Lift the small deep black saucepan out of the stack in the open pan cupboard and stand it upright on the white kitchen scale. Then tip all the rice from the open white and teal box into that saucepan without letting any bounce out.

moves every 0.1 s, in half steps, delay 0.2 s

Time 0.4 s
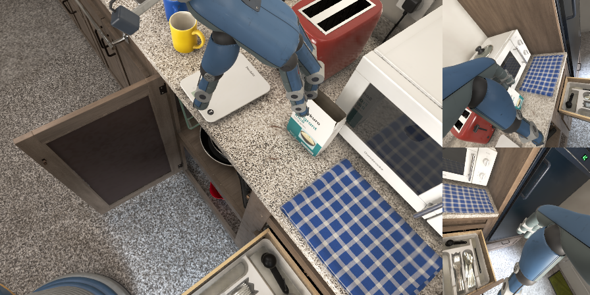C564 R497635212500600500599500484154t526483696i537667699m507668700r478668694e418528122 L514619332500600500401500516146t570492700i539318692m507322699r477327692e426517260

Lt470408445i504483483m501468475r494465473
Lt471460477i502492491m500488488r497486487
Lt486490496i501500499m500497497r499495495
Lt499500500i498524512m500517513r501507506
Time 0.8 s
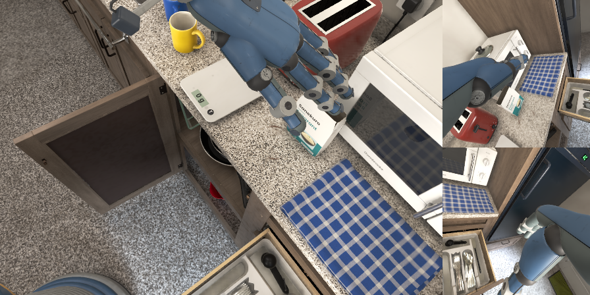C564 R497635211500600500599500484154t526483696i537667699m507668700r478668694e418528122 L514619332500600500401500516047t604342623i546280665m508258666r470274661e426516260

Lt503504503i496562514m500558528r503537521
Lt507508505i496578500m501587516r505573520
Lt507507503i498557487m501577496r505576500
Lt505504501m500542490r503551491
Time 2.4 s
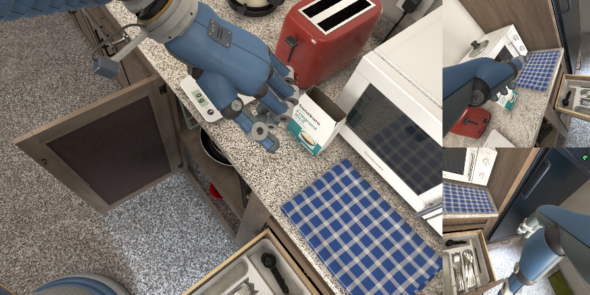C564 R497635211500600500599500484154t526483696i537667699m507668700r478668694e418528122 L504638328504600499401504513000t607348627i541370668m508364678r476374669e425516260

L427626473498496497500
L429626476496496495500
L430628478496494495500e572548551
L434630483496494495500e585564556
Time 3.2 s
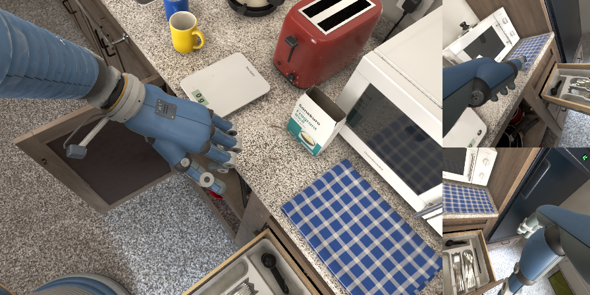C564 R497635211500600500599500484154t526483696i537667699m507668700r478668694e418528122 L485676322511599496401511507000t607348627i541370668m508364678r476374669e438524272

L449638499494492492500e600640602
L456638506494490489500
L464642512494488489500
L475642519493488488500
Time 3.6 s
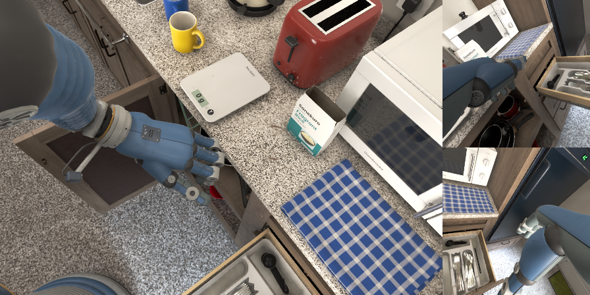C564 R497635212500600500599500484154t526483696i537667699m507668700r478668694e418528122 L478698321517598495401517503000t607348627i541370668m508364678r476374669e454542286

L483642528493486485500
L492638536492486483500
L501636544492484483500e512678609
L509632551493484480500
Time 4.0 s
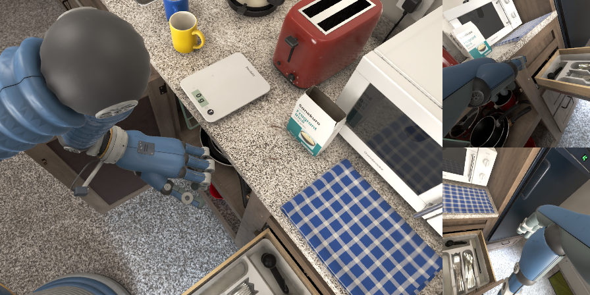C564 R498635212500600500599500484154t526483696i537667699m507668700r478668694e418528122 L475720324524597493403524495000t607348627i541370668m508364678r476374669e465568305

L516628558493484480500
L524624565491484479500
L532618571491482479500
L541612574491482479500
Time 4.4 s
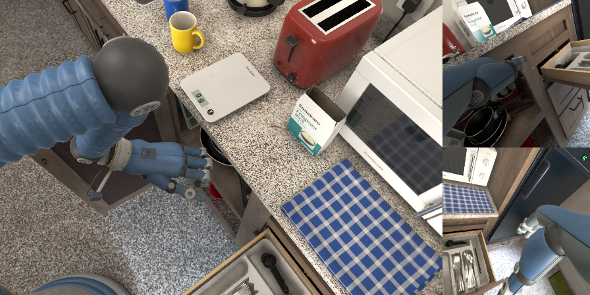C564 R497635212500600500599500484154t526483696i537667699m507668700r478668694e418528122 L477742332534594491407533486000t607348627i541370668m508365678r476374669e466595322

L551606574493482480500
L567596572494484482500
L584586567495486484500
L604568557497488487500
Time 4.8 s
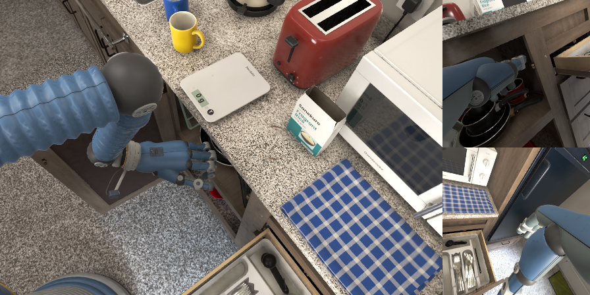C564 R497635212500600500599500484154t526483696i537667699m507668700r478668694e418528122 L485762345546588490413542474000t607348627i541370668m508365678r476374669e459621337

L621552543498492491500
L634534531499494496500
L643520519
L642514515
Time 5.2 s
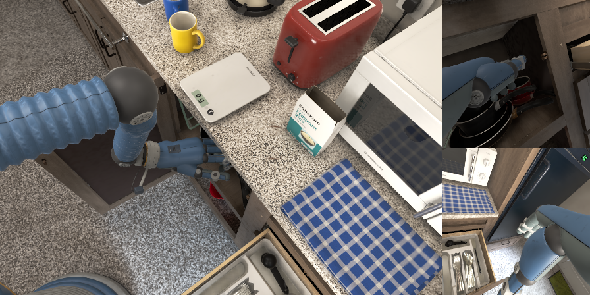C564 R497635212500600500599500484154t526483696i537667699m507668700r478668694e418528121 L499772353552585490417547469000t607348627i541370668m508365678r476374669e456630338

L634512511
L614514511
L586516510503498498500
L558512506
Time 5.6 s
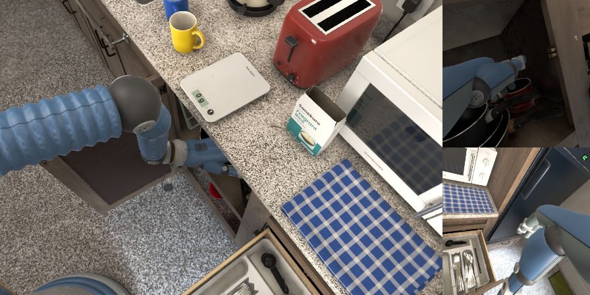C564 R498635211500600500599500484154t526483696i537667699m507668700r478668694e418528122 L523777357551585490417546468000t607348627i541370668m508365678r476374669e458634334

hold
R496496498
hold
hold
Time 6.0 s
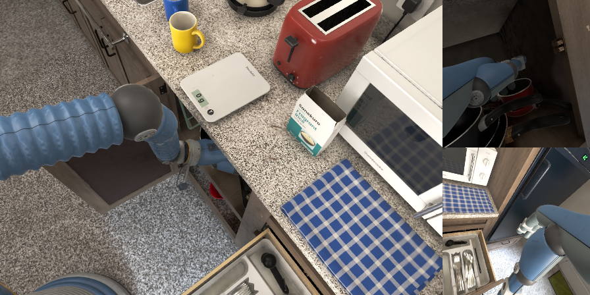C564 R497635212500600500599500484154t526483696i537667699m507668700r478668694e418528122 L529779359552585491418547468000t607348627i541370668m508365678r476374669e458637333

hold
hold
hold
L499494498
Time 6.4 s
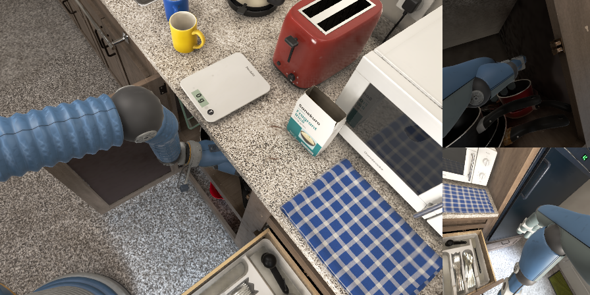C564 R497635211500600500599500484154t526483696i537667699m507668700r478668694e418528122 L530779358552585491418547468000t607348627i541370668m508365678r476374669e458637332

L496490498
hold
hold
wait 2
L502508499
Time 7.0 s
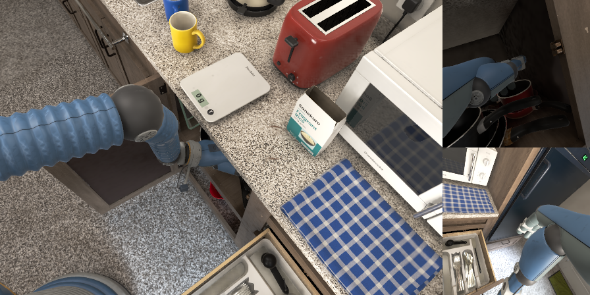C564 R497635212500600500599500484154t526483696i537667699m507668700r478668694e418528122 L530778358552585492418548468000t607348627i541370668m508365678r476374669e458636332

L504524499
L506544498
L504556499
L502562499
L499564498
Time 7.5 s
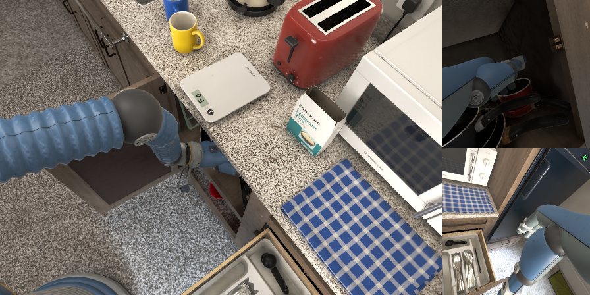C564 R497635212500600500599500484154t526483696i537667699m507668700r478668694e418528122 L531781358552585491418547468000t607348627i541370668m508364678r476374669e458640332

L499556498502498499500
L497548500
L496530498
hold
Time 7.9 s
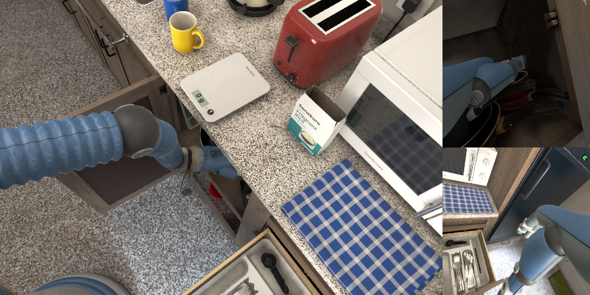C564 R497635212500600500599500484154t526483696i537667699m507668700r478668694e418528122 L531792358552585491418547468000t607348627i541370668m508365678r476374669e454651329

hold
Li499518491m500520490r501518490
L499496498i499539468m500543464r502540465
Li499535466m500539463r502536463
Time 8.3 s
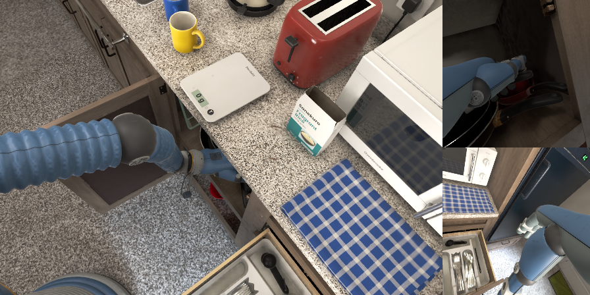C564 R497635212500600500599500484154t526483696i537667699m507668700r478668694e418528122 L531796358553585492418548468000t607348627i541371667m508366677r476375669e452656328

Li499524469m501527466r502525466
Lt499500500i499501499m501501499r501501499
Lt497499500i500500499m500500499r500500499
Lt494497500i500500499m500500499r500500499
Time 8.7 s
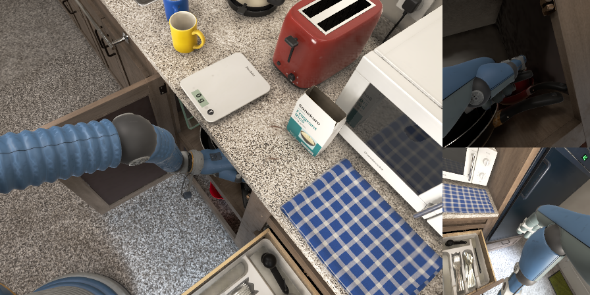C564 R497635212500600500599500484154t526483696i537667699m507668700r478668694e418528122 L531796358552585492418547468000t607348627i540414628m509413633r478419625e452656328

Lt492496499i500501498m500501498r500501498
Lt492497499i500501498m500501498r500501498
Lt494498499i500501498m500501498
Lt495498499i500501498m500501498
